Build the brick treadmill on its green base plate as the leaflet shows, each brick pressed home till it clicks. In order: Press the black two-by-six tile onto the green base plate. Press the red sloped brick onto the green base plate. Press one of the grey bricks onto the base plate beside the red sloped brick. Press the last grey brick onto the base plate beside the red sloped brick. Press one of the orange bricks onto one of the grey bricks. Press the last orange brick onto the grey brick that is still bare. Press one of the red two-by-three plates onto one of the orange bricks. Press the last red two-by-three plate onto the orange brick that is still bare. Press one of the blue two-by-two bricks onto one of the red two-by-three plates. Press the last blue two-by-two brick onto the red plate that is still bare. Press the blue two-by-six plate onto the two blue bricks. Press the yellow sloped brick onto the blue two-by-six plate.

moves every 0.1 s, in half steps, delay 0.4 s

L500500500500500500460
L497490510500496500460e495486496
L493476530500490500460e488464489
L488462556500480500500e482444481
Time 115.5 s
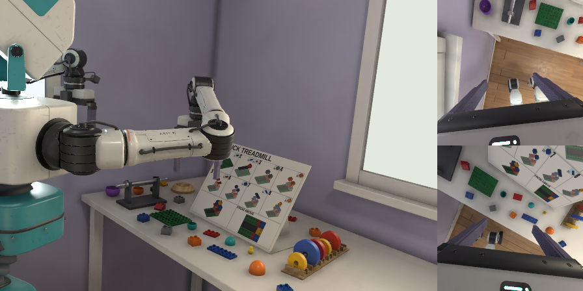C511 R490589590500600500589500455128e501547520 L389576613500600500589500455128e318533617

L483454582500470500460e485430473
L480452603500462500460e492440474
L475454612501460498460e509456482
L477462606503462500460e521474489
L481470591502468501479e530486493
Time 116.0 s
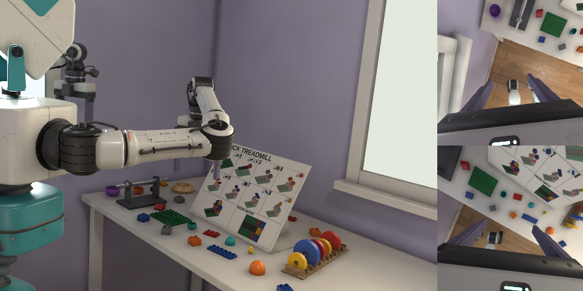C511 R490589590500600500589500455128e501547520 L387570621500600499594500465088e316526615

L485480569502478501500e531494499
L490486550503486500500
L493494530
L499498512502498501500
L502500501
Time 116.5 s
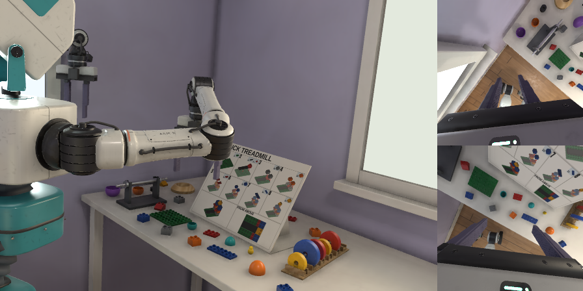C511 R490589590500600500589500455128e501547520 L380558650500600499600500500046e321516611

hold
hold
B502500497
B509500488
B518500476
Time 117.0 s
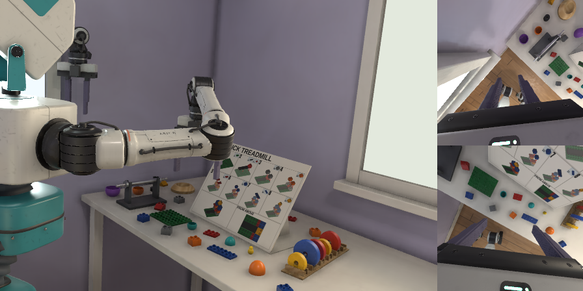C511 R490589590500600500589500455128e501547520 L379557654500600500600500503046e323516611

B527499464
R503502500 L504502501 B535498453
B542498444
R503502499 L504502500 B548498436
B552497430
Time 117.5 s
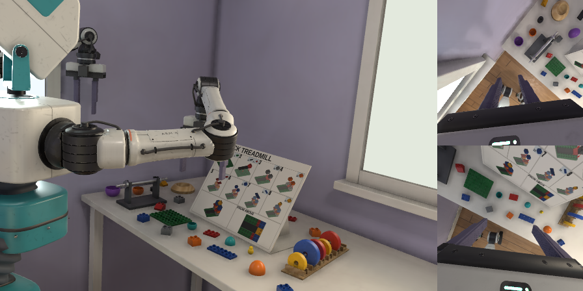C511 R496588588500600500587500451128e504547519 L389557658500600500600500498046e329516616

B555496426
R502500496 B556496424
R501500498 B556496424
B555496426
R500500500 B553496430
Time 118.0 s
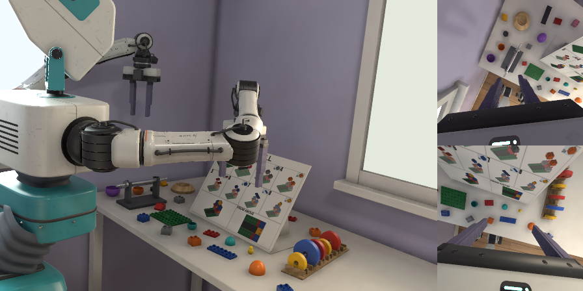C511 R527589578500600500573500432128e517547509 L439558670500600500597500474046e368516642

B548497436
B542498443
B535498452
L498498500 B528499462
R498500502 L498498500 B520500473
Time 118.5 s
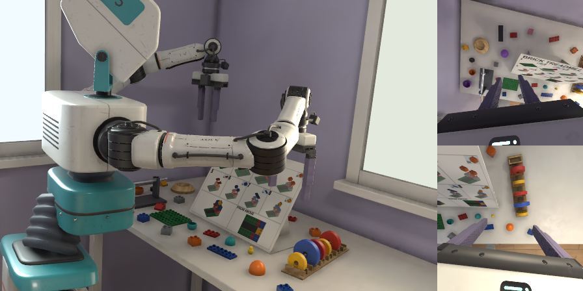C511 R561589554500600500549500413128e531547489 L505558669499600500585500447046e435516664

R498498502 B511500485
R498498504 L496498502
L496498502
hold
hold
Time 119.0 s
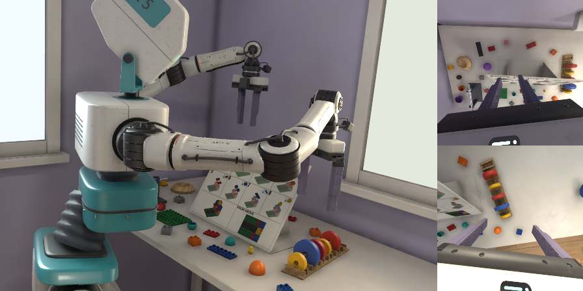C511 R572589541500600500538500407128e535547481 L532558662499600500577500436046e460516667

hold
hold
hold
E506499
E525497
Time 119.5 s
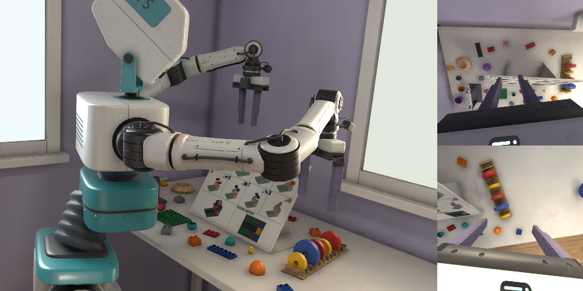C511 R572589541500600500538500407128e535547481 L532557662500600500577500436046e461516667

E554494
E587490
E616487
E636484
E646483
E643483
E629485
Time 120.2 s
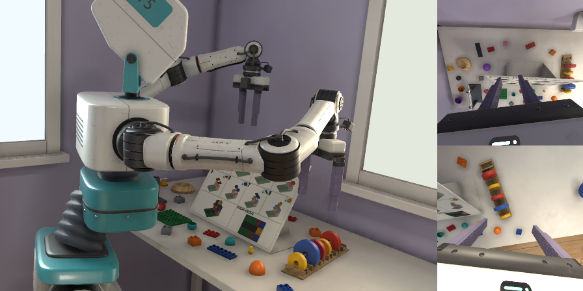C511 R572589541500600500538500407128e535547481 L532557662500600500577500436046e462516667

E605488
E572492
hold
hold
hold
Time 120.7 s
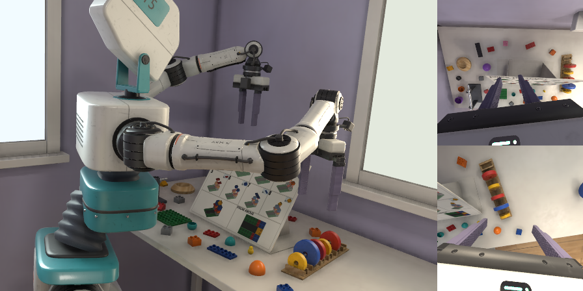C511 R572589541500600500538500407128e535547481 L532557662500600500577500436046e462516667

hold
hold
hold
hold
L501516515
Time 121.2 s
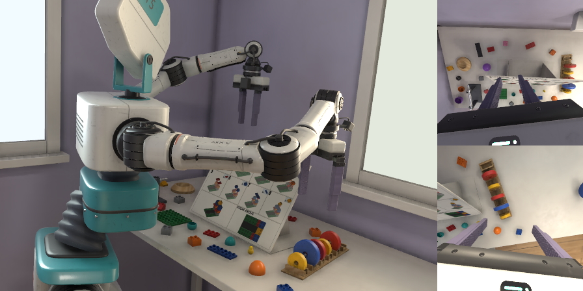C511 R572589541500600500538500407128e535547481 L532557662500600500577500436046e462516667

L501536535
L502560555
L502574568
L499584576
L494590580
L490592580
L484592578
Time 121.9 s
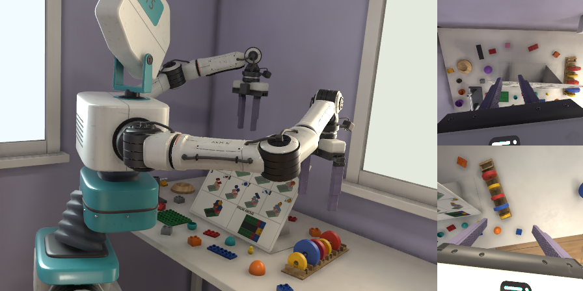C511 R572589541500600500538500407128e535547481 L532565669500600500577500436046e460519670

L479592577
L472592576
L463592571
L454590566e462534527
L447588561e459530526
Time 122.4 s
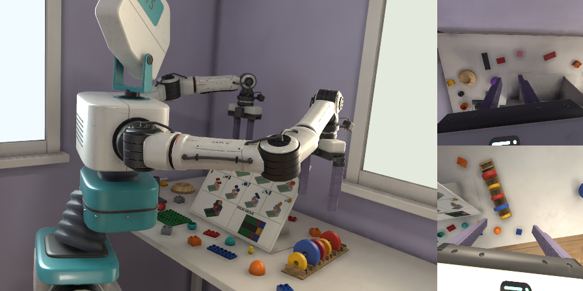C511 R572589541500600500538500407128e535547481 L530589690500600499577500436046e457532679

L447582556
L456574548
L468566535
L483552519
L495536507
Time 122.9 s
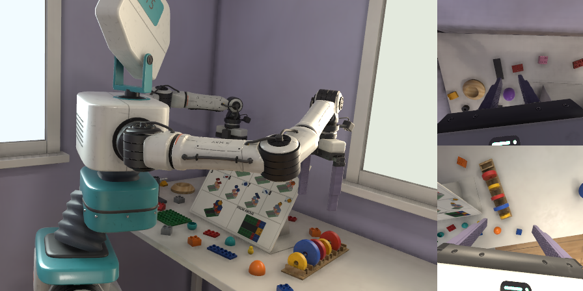C511 R572589541500600500538500407128e535547481 L519615709500600500577500436046e448543686

L500518500
L499506498
hold
hold
L505524502
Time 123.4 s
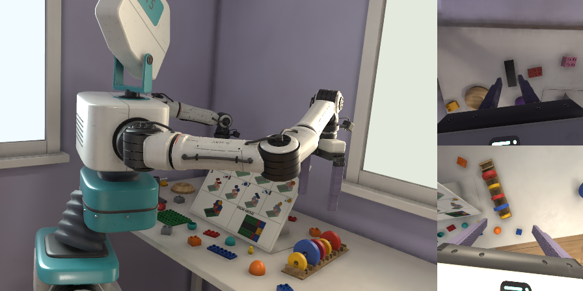C511 R572589541500600500537500407128e535547481 L511631717500600500577500436046e443550688

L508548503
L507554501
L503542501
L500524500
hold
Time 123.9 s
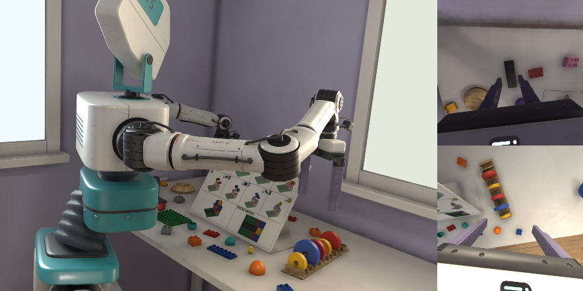C511 R572589541500600500538500407128e535547481 L511634717500600500577500436046e444551688

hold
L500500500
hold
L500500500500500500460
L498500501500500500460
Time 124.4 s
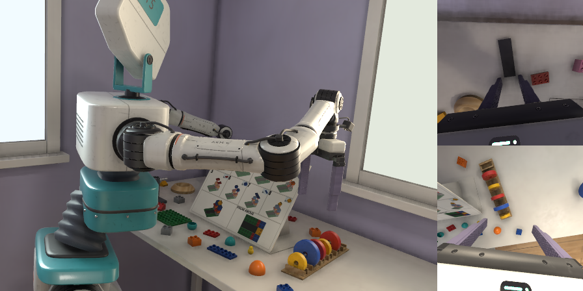C511 R572589541500600500538500407128e535547481 L512643718500600500577500436046e447556687

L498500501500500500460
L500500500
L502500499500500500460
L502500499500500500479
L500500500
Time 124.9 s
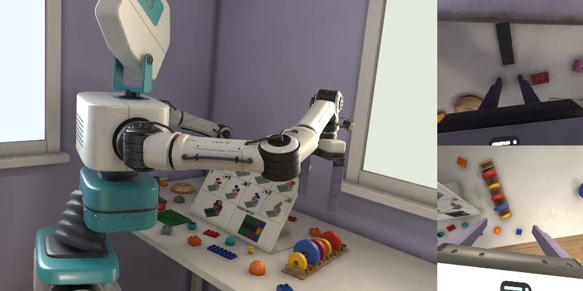C511 R572589541500600500538500407128e535547481 L512643718500600500577500436046e447556687

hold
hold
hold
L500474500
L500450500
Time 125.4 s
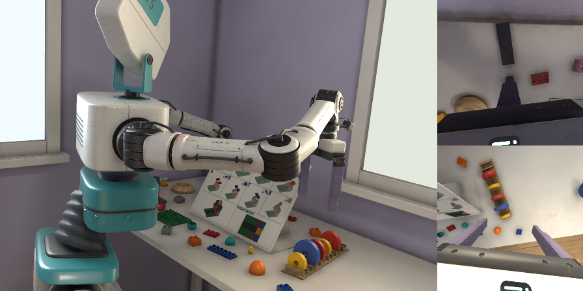C511 R572589541500600500538500407128e535547481 L512643718500600500577500436000e447556687

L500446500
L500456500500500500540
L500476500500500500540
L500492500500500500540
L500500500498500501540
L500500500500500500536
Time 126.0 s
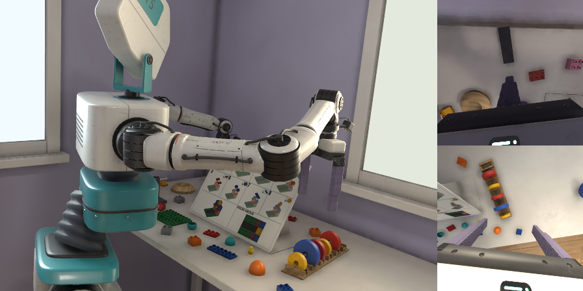C511 R572589541500600500538500407128e535547481 L512635718500600500577500436000e445552688

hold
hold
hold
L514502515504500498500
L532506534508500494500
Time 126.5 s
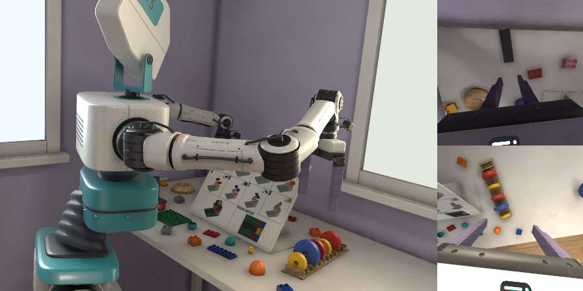C511 R572589541500600500538500407128e535547481 L512632718500600500577500436046e444551688

L549512552513500489500
L557518564515500486500
L552528557517500485500
L541538544514500489500
L524538526510500493500
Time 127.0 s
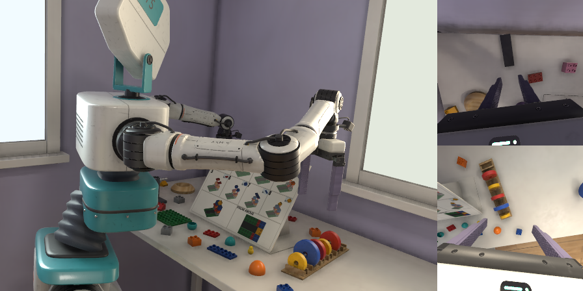C511 R572589541500600500538500407128e535547481 L515632721502600503577500436046e448552686

L509532509
L502520504
hold
hold
L500502500
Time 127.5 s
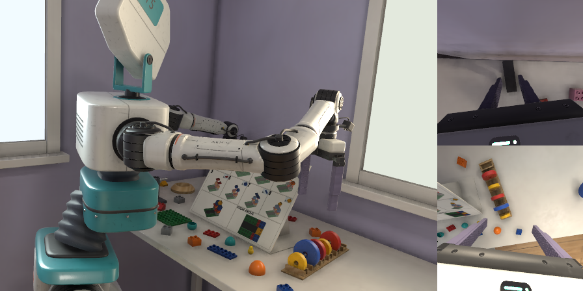C511 R573589541500600500538500407128e535547481 L527640734512598514577500436046e460560679

hold
L500502500500500500460
L500502500500500500460
L500502500500500500460
hold
L500502500500500500490
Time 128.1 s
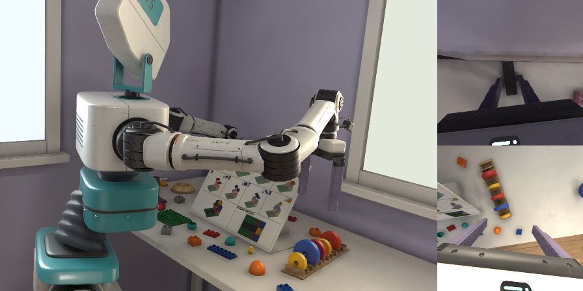C511 R572589541500600500538500407128e535547481 L527643734513598515577500436046e460561679

L500502500500500500490
L500502500500500500490
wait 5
R489490490e497488488 L500478500
R478478482e490476474 L497452499
R471472476e484468466 L485436487500492500500
R471474476e483470470 L470438474498482501500e436446542
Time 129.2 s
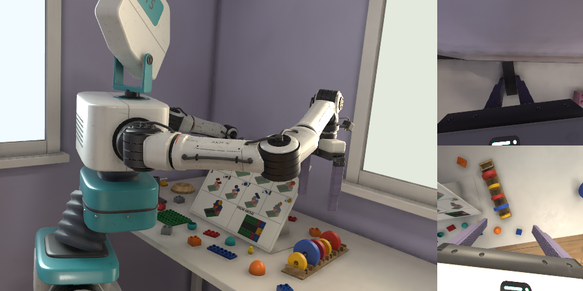C511 R572589541500600500538500407128e535547481 L527643734513598515577500436031e460561679

R474474479e485472474 L459440466498478501500
R481480483e489478481 L446446448498474501500
R484486485e487476482 L433456435498470501500
R489492492 L422462425498466501500
L412464414498464501500
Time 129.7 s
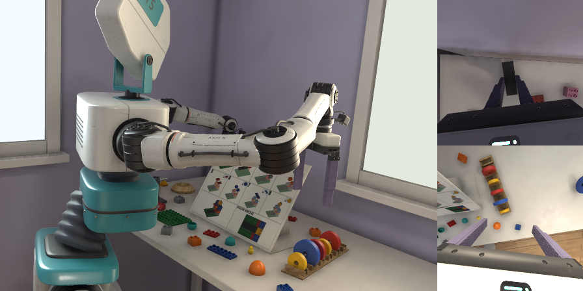C511 R567583537500600500538500407128e532542475 L524631731512598517581500441031e451552685

L408468405498462501500
R500500500 L409470399496460502500
L416474394496460502500
L426480387497462504500
L442486379497462504500e499490498
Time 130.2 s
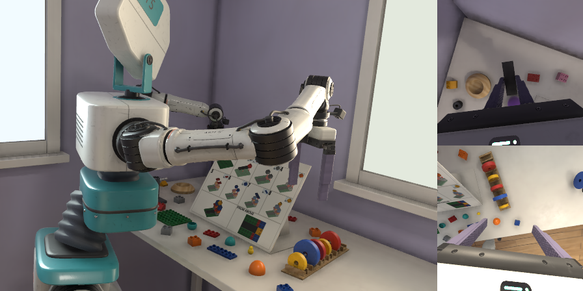C511 R564580533500600500537500407128e530537471 L503618710507598520595499470031e421543692

L461492372497464504500e526480499
L486500369498476501500e559472494
L508506370498490501500
L530512373
L548518377
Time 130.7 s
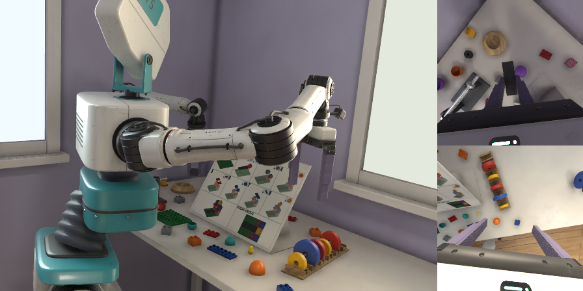C511 R563580533500600500538500407128e530537471 L484612679499598520600499506031e415541692

L558524381
L566526384e633490436
L570526387e623498428
L571526390e610508420
L565526400e592514423
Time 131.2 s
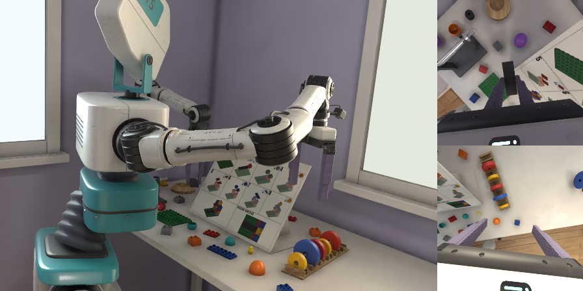C511 R564580533500600500538500407128e530537471 L488614649497598521599500514031e439535688

L557522415e571512430
L544516434
L530512452
L517506472
L507502488
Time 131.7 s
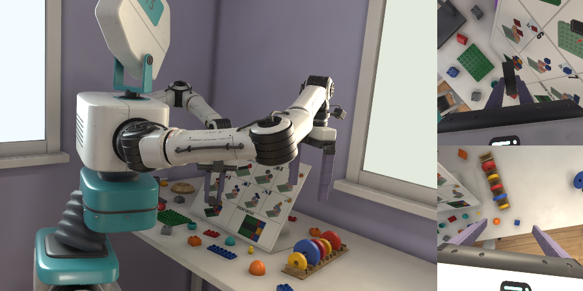C511 R564580533500600500538500407128e530537471 L507621618497598521599501514031e474536665

hold
hold
hold
B499500505
B499500515
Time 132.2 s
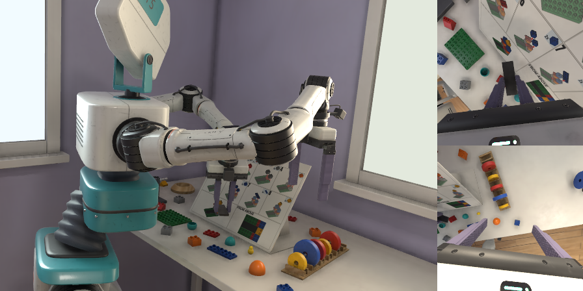C511 R564580533500600500538500407128e530537471 L513623609497598520599500514031e479537659

B498500529
B497500543
R499500503 L499500503 B496500554
R499498503 B496500562
B496500568
R501500502 B495499572
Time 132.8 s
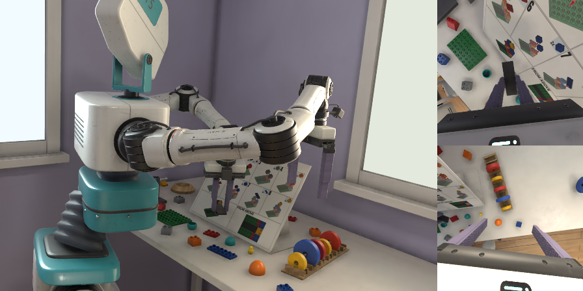C511 R564580542500600500543500410128e536537479 L509623614496598520598500520031e469537663

B495499573
B495500572
B496500567
B496500559
B497500549
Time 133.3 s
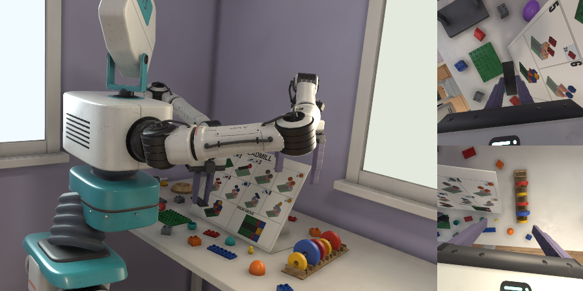C511 R562580572500600500562500422128e547537502 L491623630492598518591500541031e444537668

B497500538
R500500498 B498500526
B499500512
R502500496 L502500498
hold
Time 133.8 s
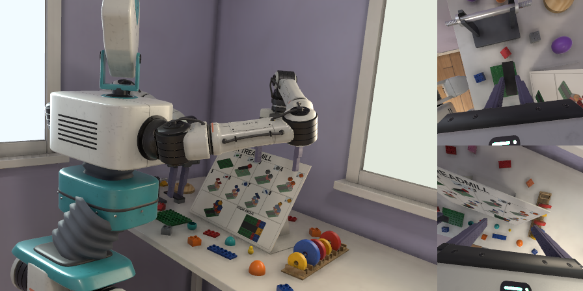C511 R551580604500600500580500440128e554537535 L468623643488598515578500563031e411537668

hold
hold
hold
E487504
E459513
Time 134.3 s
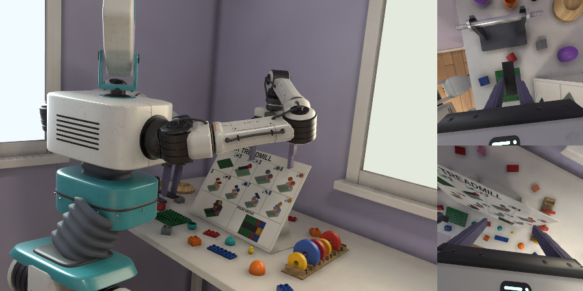C511 R549580608500600500582500443128e555537537 L465623644487598515576500565031e409537667

E425524
E399533
E388536
E396533
E423524
hold
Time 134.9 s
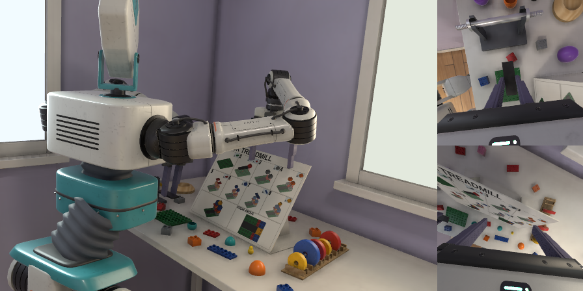C511 R549580608500600500582500443128e555537537 L465623644487598515576500565031e409537667

hold
hold
hold
hold
hold
